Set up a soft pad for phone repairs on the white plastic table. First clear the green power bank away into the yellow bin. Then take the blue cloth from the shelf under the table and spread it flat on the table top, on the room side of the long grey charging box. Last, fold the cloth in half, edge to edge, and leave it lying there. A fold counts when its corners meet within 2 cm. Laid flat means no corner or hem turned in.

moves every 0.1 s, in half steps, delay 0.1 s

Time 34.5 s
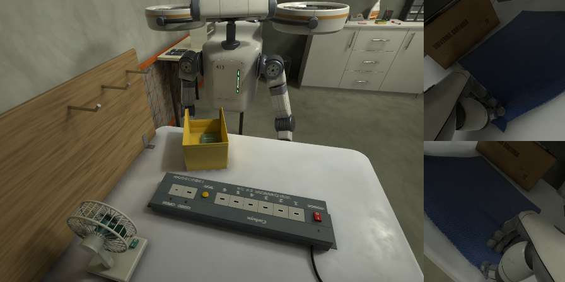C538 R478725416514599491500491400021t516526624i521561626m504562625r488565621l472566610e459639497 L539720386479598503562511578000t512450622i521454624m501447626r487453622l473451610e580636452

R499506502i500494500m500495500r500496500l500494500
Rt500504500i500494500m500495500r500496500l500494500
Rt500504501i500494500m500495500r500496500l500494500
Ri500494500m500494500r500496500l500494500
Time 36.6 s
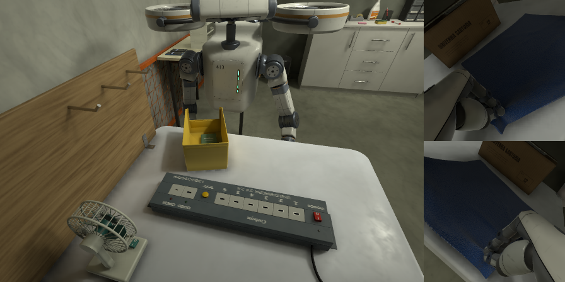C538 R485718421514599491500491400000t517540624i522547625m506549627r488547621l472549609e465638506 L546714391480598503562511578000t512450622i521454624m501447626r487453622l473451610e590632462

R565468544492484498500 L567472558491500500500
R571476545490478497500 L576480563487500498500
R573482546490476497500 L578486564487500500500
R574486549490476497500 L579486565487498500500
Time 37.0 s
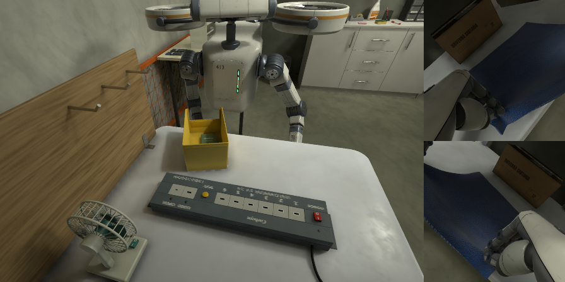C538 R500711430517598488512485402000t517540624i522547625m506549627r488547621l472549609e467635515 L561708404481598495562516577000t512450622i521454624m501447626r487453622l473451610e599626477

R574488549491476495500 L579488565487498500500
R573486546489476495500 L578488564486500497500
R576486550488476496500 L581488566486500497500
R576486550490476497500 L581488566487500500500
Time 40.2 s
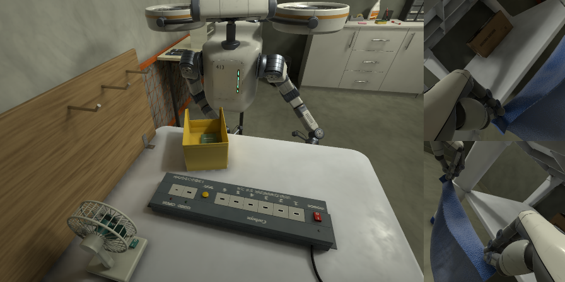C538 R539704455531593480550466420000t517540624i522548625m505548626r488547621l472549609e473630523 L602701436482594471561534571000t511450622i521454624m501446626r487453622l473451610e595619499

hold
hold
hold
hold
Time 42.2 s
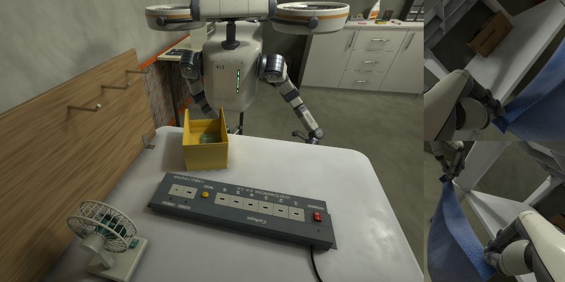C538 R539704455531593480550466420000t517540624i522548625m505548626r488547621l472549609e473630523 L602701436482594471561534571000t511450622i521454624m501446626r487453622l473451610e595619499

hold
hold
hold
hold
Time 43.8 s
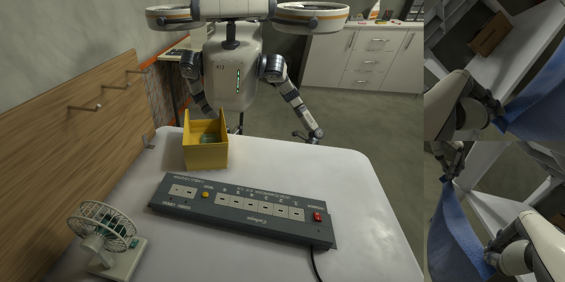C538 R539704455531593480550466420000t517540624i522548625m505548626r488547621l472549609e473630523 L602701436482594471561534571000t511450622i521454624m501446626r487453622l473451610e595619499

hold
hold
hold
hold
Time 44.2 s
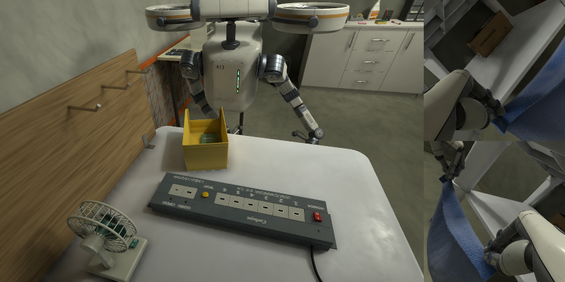C538 R539704455531593480550466420000t517540624i522548625m505548626r488547621l472549609e473630523 L602701436482594471561534571000t511450622i521454624m501446626r487453622l473451610e595619499

hold
R499494502e496494498 L500494500e504490500
R499486502e496486498 L500486500e504482500
R500476500e498476499 L500476500e501476498
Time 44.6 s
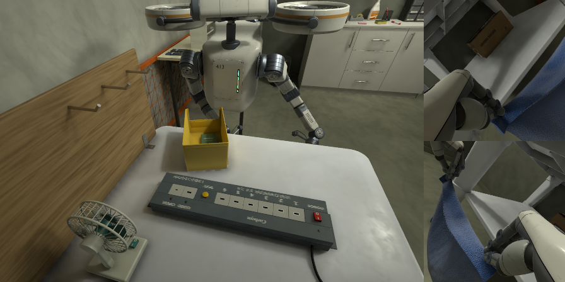C538 R539703456531593480550466420000t517540624i522548625m505548626r488547621l472549609e472630523 L602700436482594471561534571000t511450622i521454624m501446626r487453622l473451610e595618499

R501468498e499468497 L500468500e498470499
R500460500e498460499 L500460500e500460500
R498454499e496458500 L500454500e501456503
R500446500e494456504 L500446500e501450507
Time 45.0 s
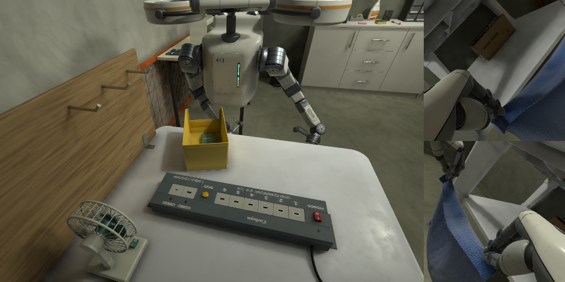C538 R539694455531593480550466420000t517540624i522548625m505548626r488547621l472549609e472621523 L602691436482594471561534571000t511450622i521454624m501446626r487453622l473451610e596608499

R500452500e499458502 L500452500e500454504
R500458500e501458503 L500456500e499458502
R500458500e504458502 L500458500e500458500
R500462500e504458500 L500462500e501460498
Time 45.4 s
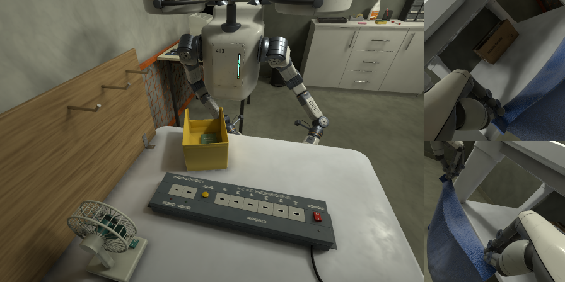C538 R539684455531593480550466420000t517540624i522548625m505548626r488547621l472549609e471612524 L602681436482594471561534571000t511450622i521454624m501446626r487453622l473451610e596599500

R500460500e503458499 L500460500e501460498
R500458500e500458500 L499458497e500460500
R500458500e500458500 L500458500e500458500
R500458500e500458500 L500460500e500458500
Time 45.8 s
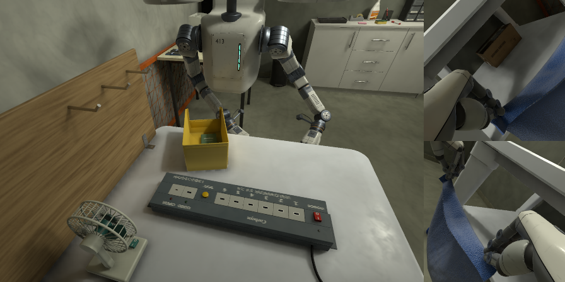C538 R539675456531593480550466420000t517540624i522548625m505548626r488547621l472549609e472603524 L602672436482594471561534571000t511450622i521454624m501446626r487453622l473451610e596590500

R501456498e500458500 L500456500e499458502
R500458500e500460500 L500458500e500458500
R500462500e500460500 L500462500e500460500
R500464500e500460500 L500464500e501462498
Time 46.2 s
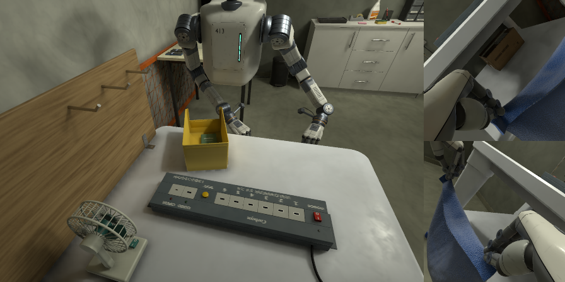C538 R539666455531593480550466420000t517540624i522548625m505548626r488547621l472549609e472596524 L602664436482594471561534571000t511450622i521454624m501446626r487453622l473451610e596583500

R500460500e500460500 L500460500e500460500
R500456500e499458502 L500456500e499458502
R499460502e500460500 L500460500e500460500
R500462500e500460500 L500462500e500460500
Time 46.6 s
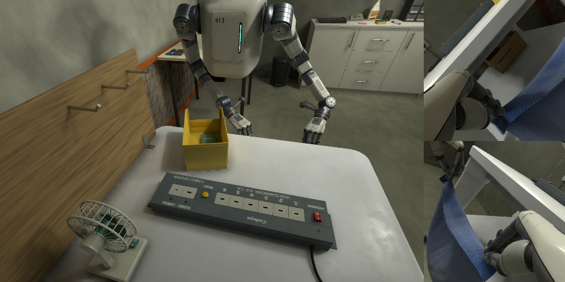C538 R539657456531593480550466420000t517540624i522548625m505548626r488547621l472549609e472585524 L602654436482594471561534571000t511450622i521454624m501446626r487453622l473451610e596572500

R500460500e500460500 L500460500e500460500
R500460500e501460498 L500460500e498462499
R500460500e501460498 L500460500e498460499
R500460500e500460500 L500458500e500458500
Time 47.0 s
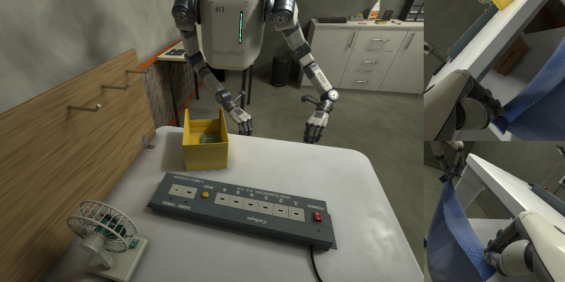C538 R539649456531593480550466420000t517540624i522548625m505548626r488547621l472549609e472578524 L602646436482594471561534571000t511450622i521454624m501446626r487453622l473451610e596566500

R500458500e500460500 L500458500e502458501
R500460500e500460500 L500460500e500460500
R500462500e501460498 L500462500e499462497
R500468500e502462496 L500468500e498464495
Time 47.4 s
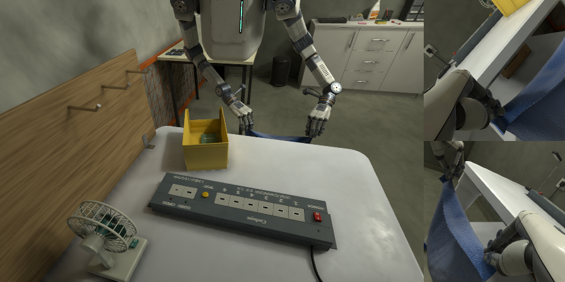C538 R539640456531593480550466420000t517540624i522548625m505548626r488547621l472549609e472569524 L602638436482594471561534571000t511450622i521454624m501446626r487453622l473451610e596557500

R500476500e503466495 L500476500e499470493
R500484500e502478496 L500484500e500482496
Re500492500 Le501494498
hold
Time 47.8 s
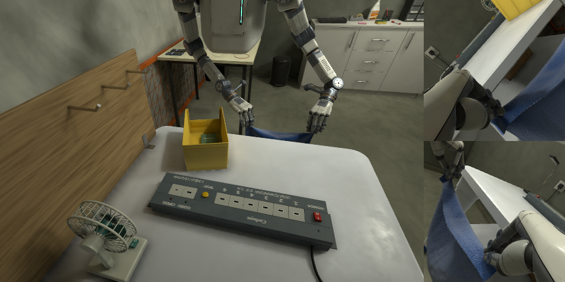C538 R539636455531593480550466420000t517540624i522548625m505548626r488547621l472549609e472562523 L602633436482594471561534571000t511450622i521454624m501446626r487453622l473451610e595550498

hold
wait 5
R502500501
R502500501502498501500
Re484506492
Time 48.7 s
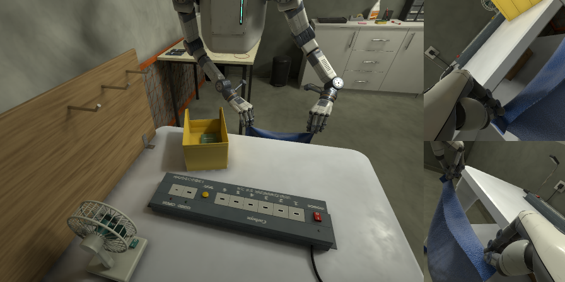C538 R539636456530593480550467420000t517540624i522548625m505548626r488547621l472549609e472563523 L602633436482594471561534571000t511450622i521454624m501446626r487453622l473451610e596550499

R500500500
R502498501501500498500e487504491
Re478506486
R500500500e473510482
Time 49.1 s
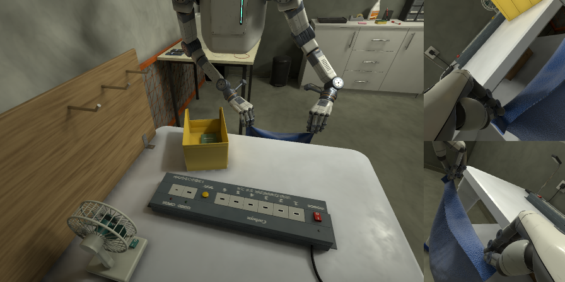C538 R539636455530593480550467420000t517540624i522548625m505548626r488547621l472549609e468564521 L602633436482594471561534571000t511450622i521454624m501446626r487453622l473451610e596550499

R502500501e470512476
R502498501501500498500e463514466
R504498502e461514458
Re462514452
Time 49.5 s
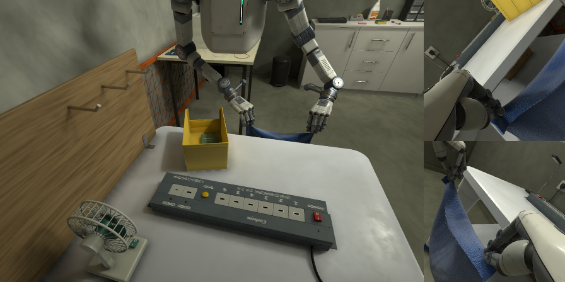C538 R539636455531593480550466420000t517540624i522548625m505548626r488547621l472549609e463566516 L602633436482594471561534571000t511450622i521454624m501446626r487453622l473451610e596550499

R502500501e464512448
R504500502e469510446
R504500502501498498500e473508444
R504500502e476506441
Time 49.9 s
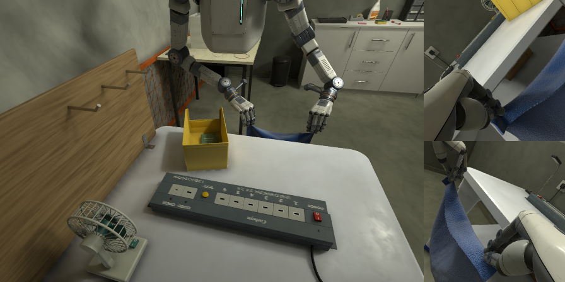C538 R539636455530593479550466420000t517540624i522548625m505548626r488547621l472549609e456568505 L602633436482594471561534571000t511450622i521454624m501446626r487453622l473451610e596550499

Re482506439
R503500504502500501500e484504438
Re490502436
R504498502503498499500e496498437
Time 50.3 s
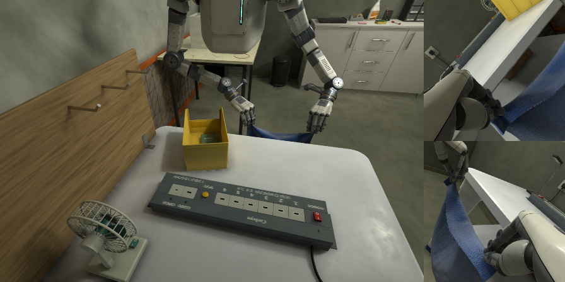C538 R539636456530593480550466420000t517540624i522548625m505548626r488547621l472549609e451570493 L602633436482594471561534571000t511450622i521454624m501446626r487453622l473451610e596550499

R504498502e500496437
R502478492e493492443 L499480488
R498440472e477488457 L499442470
R498416452499502502500e472484461 L498418452
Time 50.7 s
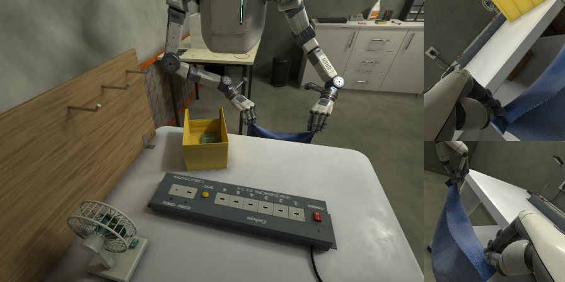C538 R539632454531593480550467420000t517540624i522548625m505548626r488547621l472549609e450569480 L601630434482594471561534571000t511450622i521454624m501446626r487453622l473451610e596550499

R495416435500504504500e481484457 L495418435
R496428419503510508500e496486451 L495432421
R498444411504516511500e513490448 L493446411
R498454407504518513500e525490446 L492454404
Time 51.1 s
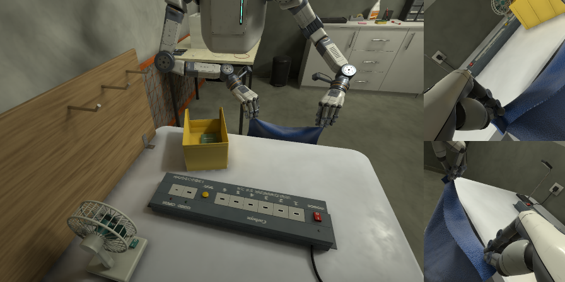C538 R538615436523595480546471416000t517540624i522548625m505548626r488547621l472549609e448565467 L600612417482594471562533571000t511448621i521455624m502448625r487453622l473451610e605541498

R496456406504518515500e530486446 L491458403t508473484
R492454404504518515500e530482446 L491456403
R489452407504518513500e530480446 L490450405
R488446409500516509500e521476450 L485444410497498501500t504495498i499502499m503505498r500496500l500496500
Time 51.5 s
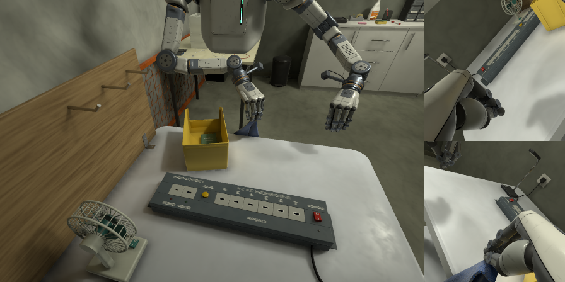C538 R536607418511597481538478410000t517540624i522548625m505548627r488547621l472549609e452562458 L599604399482594472562533571000t512448621i521455624m502448625r487453622l473451610e611540488

R487442415494510504500e508474457 L485442414496496503500
R483438418491508500500e498472461 L484440416496496503500t505494497i499504498
R481436419490508497500e494470463 L482434417498496504500t504492497m501507497
R480434420490506497500 L481432419498496504500t503495497i501503499m500506498
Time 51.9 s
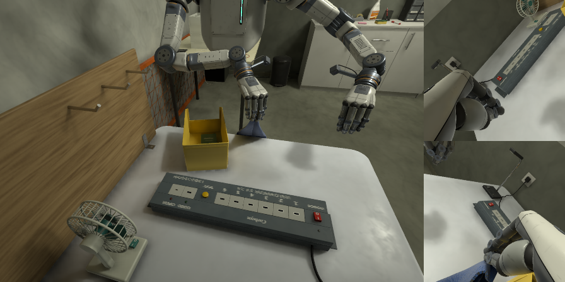C538 R533594399507597476531475408000t517540624i522548625m505548627r488547621l472549609e454557448 L595591380481593470559535572000t512449622i521453624m504447626r487449622l473447610e618536475

R479432422490506497500 L480430420496496504500t502499498i501500500m500504498
R480432425492506498500 L481432423t501506500i502497501m500502499
R480432425492506498500 L481432423498498504500e512452432
R482438430492506498500 L482438428498498504500t500503501m500501500e507452434
